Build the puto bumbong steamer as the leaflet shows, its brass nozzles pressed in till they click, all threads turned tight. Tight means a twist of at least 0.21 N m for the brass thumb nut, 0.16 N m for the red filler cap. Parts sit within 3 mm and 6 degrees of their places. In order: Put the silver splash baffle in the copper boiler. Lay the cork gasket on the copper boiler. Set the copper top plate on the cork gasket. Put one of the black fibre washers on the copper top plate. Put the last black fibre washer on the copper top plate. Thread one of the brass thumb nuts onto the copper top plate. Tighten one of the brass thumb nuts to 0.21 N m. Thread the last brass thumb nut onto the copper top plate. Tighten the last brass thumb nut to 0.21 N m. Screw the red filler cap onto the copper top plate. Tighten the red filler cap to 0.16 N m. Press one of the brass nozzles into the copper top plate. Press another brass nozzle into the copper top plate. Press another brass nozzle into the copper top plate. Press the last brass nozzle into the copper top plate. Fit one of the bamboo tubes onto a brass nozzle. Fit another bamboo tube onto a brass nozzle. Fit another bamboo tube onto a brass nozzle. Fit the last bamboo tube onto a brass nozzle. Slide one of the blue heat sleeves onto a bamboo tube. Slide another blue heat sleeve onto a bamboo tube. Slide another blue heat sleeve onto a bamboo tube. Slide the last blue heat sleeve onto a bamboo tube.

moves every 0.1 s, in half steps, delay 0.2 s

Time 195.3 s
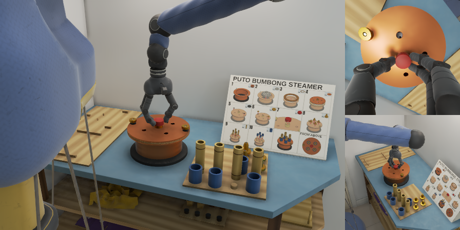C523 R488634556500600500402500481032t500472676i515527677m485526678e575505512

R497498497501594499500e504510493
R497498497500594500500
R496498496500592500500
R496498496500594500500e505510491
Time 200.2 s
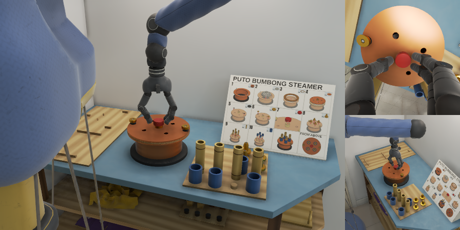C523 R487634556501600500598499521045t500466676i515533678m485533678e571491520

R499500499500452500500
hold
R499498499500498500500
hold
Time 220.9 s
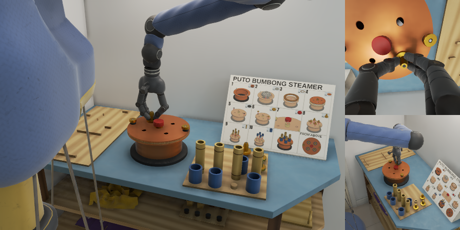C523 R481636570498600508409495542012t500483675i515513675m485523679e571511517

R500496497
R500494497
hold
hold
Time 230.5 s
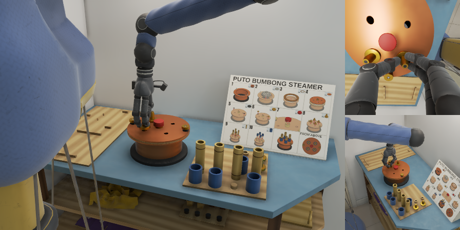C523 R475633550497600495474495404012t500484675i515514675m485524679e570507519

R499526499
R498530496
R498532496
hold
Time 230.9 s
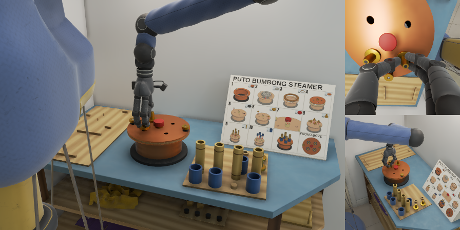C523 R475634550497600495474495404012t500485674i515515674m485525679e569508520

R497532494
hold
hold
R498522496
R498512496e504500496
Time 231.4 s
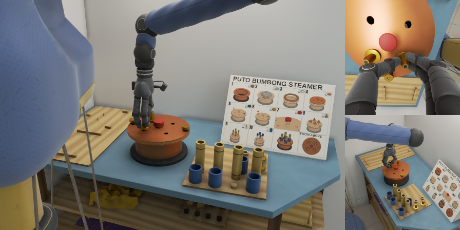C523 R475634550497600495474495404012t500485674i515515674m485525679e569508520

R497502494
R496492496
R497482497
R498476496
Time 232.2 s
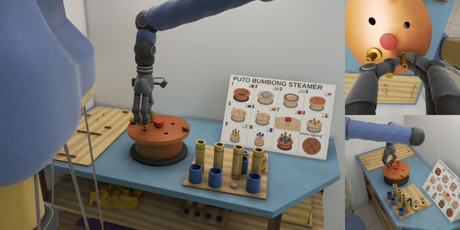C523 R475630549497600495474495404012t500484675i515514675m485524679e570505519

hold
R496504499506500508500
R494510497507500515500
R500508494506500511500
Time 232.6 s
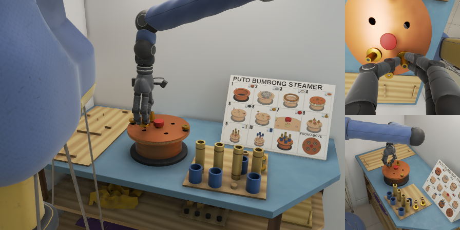C523 R475630550497600495474494404012t500484675i515514675m485524679e570505519

R500504497t500519490i500490496m500475490
R497502500
R496502502
R497502500t500520490i500494498m500474490
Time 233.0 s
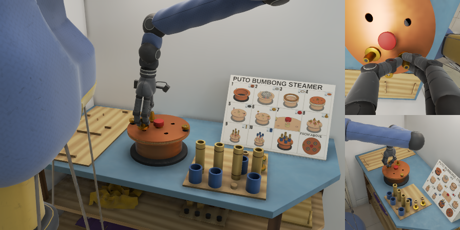C523 R474632549490599499475497403003t500489673i515508673m485521678e575507513

R498502496
R498504496t500520490i500498499m500473488
R497504497
hold
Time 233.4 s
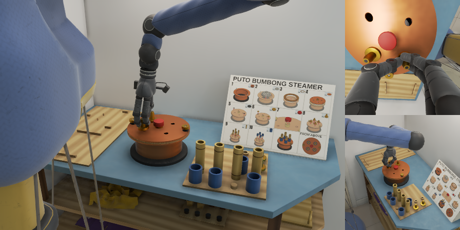C523 R474633550490599499475497403000t500490673i515504672m485521679e575508513

hold
R499500499i500497500m500471488
R501500501
R503500503
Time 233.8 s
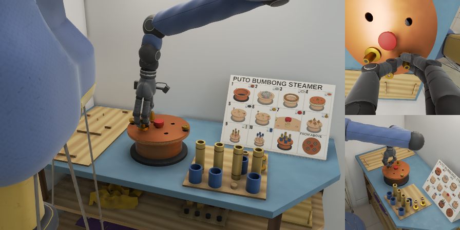C523 R474633550490599499475497403000t500490673i515505672m485522678e575508513

R503502503
R501504501
R501506501
R501508501
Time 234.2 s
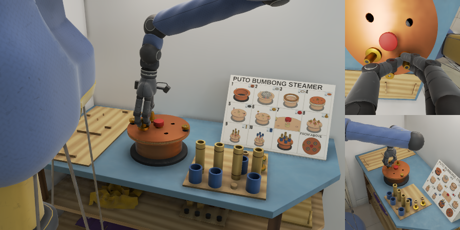C523 R475633550489599499475496403000t500491673i515504673m485522678e575508512

hold
hold
hold
R500500500t500515493i500499500m500477492
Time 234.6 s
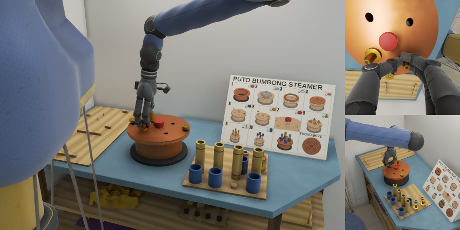C523 R475634550489599499475496403000t500491673i515504673m485522678e575508512

R499498499t500505498m500492498
R499496499t500499500i500501500m500501500
Rt500498500i500502500m500502500
R496496496501500496500t500497500i500504500m500502500
R493494493501500490500t500496499i500505500m500502499
R490494493501500484500t500490501i500516503m500504499
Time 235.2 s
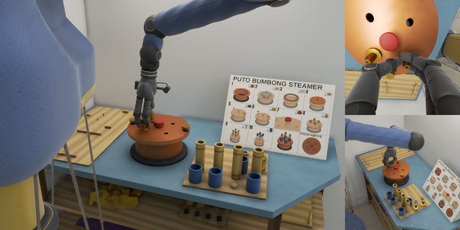C523 R475634550489599499474496403003t500489674i515505674m485524679e575508512

R490496493501500484500t500489503i500520505
R491498495501500490500t500491503i500521505m500501500
Rt500494502i500511503m500497500
R500498497500500497500i500501501m500496500
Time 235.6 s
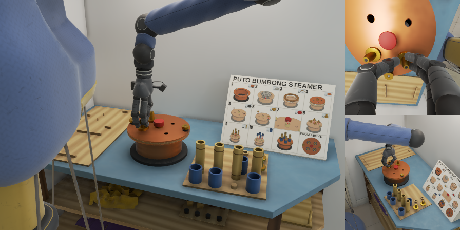C523 R474633550498600500474499403021t500480675i515518676m485529678e569508519

Rm500496500
Ri500496500
Rt500504500i500496500m500495500
R493500496t500505500i500494500m500494500
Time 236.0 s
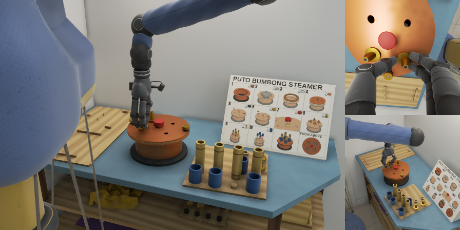C523 R474633549500600500474500403030t500475676i515527678m485526678e568508521

R489500495t500505500i500494500m500494500
R491500495t500505500i500494500m500494500
Rt500505500i500494500m500494500
Rt500505500i500494499m500494499
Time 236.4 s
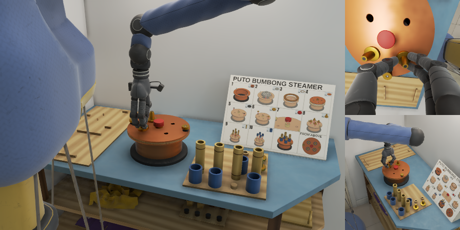C523 R473634549500600500474500403019t500479676i515521678m485520678e567508522

Rt500505500i500493499m500494499
Rt500499500i500493499m500499499
Rt500503499i500496499m500497499
R500500500t500509496i500493497m500493497
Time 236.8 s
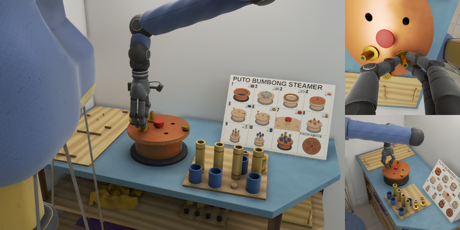C523 R472634548500600500474500403011t500483677i515518679m485515679e567508522

R503502503t500515494i500489495m500489496
R506502503t500515494i500487495m500488496
R504502501m500490496
R503500500t500514494m500491497
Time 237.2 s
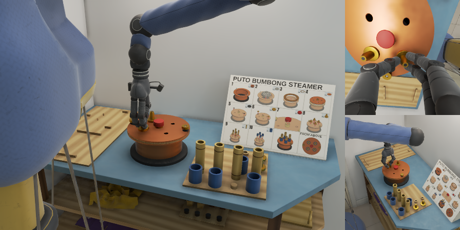C523 R473634549500600500474500403009t500484676i515517678m485513678e567508522

R501500499m500492497
hold
hold
R500500500t500521490i500482493m500486495
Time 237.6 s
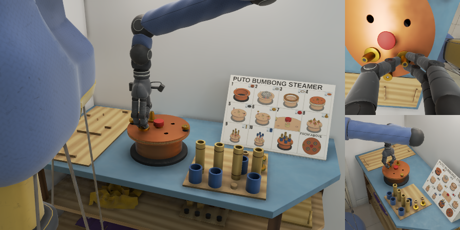C523 R473634549500600500474500403007t500485676i515517678m485512677e568508521

R499502501t500526486i500477490m500482492
R499506501t500527486
R497508500t500527485i500476490m500482492e501502499
R497512500e500502500
R497516500m500484493
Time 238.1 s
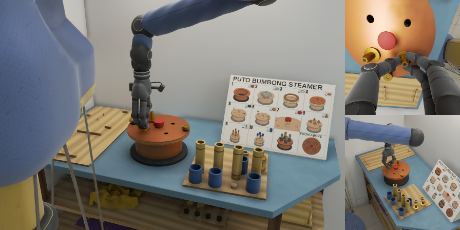C523 R474634549500600499474500403006t500485676i515517678m485511677e568508521

R497520500i500477491m500482492
R499522499
R499520499
hold
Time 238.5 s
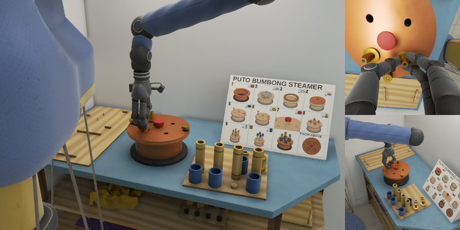C523 R473636549501600499474499403006t500485676i515517677m485510677e567508522

hold
R499510499
R499506499
R499500499
R499494499
hold
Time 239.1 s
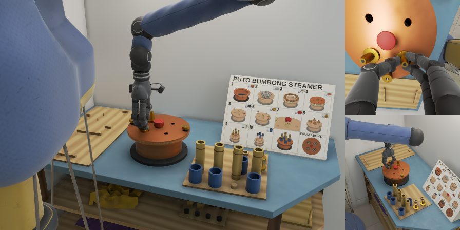C523 R473636549501600499474499403006t500485676i515517677m485510677e567509522

R499494499
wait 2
R499492499t500514494i500488496m500491496
Rt500501500i500499500m500500501
R497490500t500498500i500502500m500501500
R497486500t500497500i500503500m500503500
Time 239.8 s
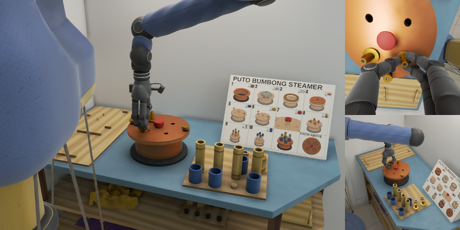C523 R474636549500600499474499403006t500485676i515516678m485510677e567509522

R499476499t500496499i500503499m500503499
R499464499t500492500i500506499m500510499
R500454497t500492500i500509499m500513499
R503450497t500494500i500506500m500511500
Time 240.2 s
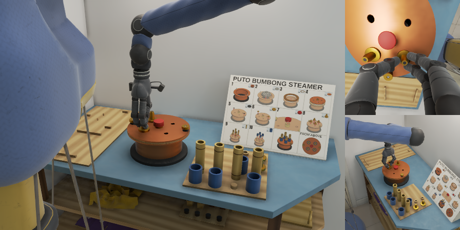C523 R473634549500600500474500403012t500482676i515520678m485514678e568507521

R511462497500498500500t500497500i500501500m500505501
R528478497500494500500e528480471
R568488490500486500500e554478438
R604494483500480500500
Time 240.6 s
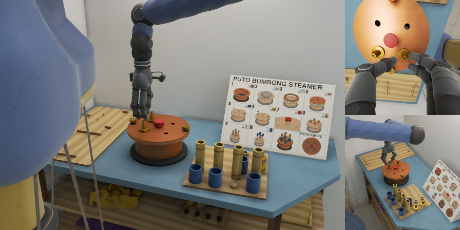C523 R475624549500600500475500403030t500474676i515527678m485526677e570502519

R621502480500478500500
R625508482500478500500
R625514482499478499500e560492391
R624516483499478499500e553486396
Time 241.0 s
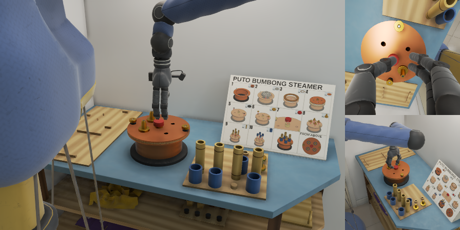C523 R492623547500600500486500401030t500474676i515526677m485526678e584498501

R623518484500478500500e546492394
R624520483501478499500e539496399
R625522482501478499500
R625524482501478499500
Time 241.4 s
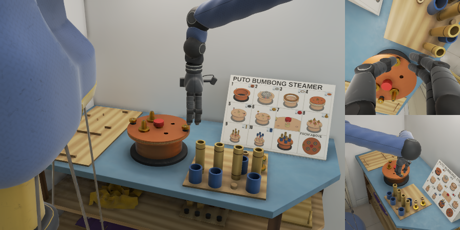C523 R524627543499600499505499400030t500474676i515526677m485526678e596496478

R623526482501478499500
R621528483500478500500
R618532483500478500500e510496452
R613534483501478499500
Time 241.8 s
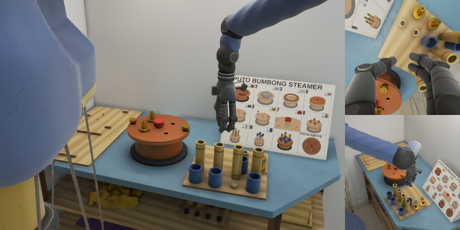C523 R552633539500600500522500402030t500474676i515526677m485526678e601496458

R599534486501482499500
R579534487500486497500
R552530492501490499500
R527524495501494499500
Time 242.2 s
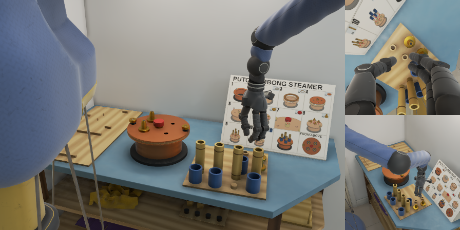C523 R577642536499600499537500407030t500474676i515526677m485526678e603496449

R511512497
hold
hold
R496496499
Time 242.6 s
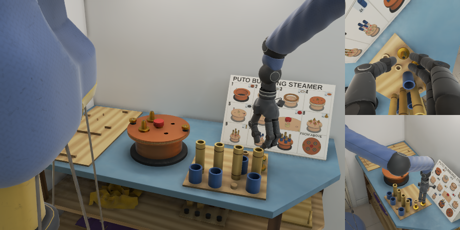C523 R586648534499600500542500409030t500474676i515526677m485526678e603497449

hold
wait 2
R496496499
hold
hold
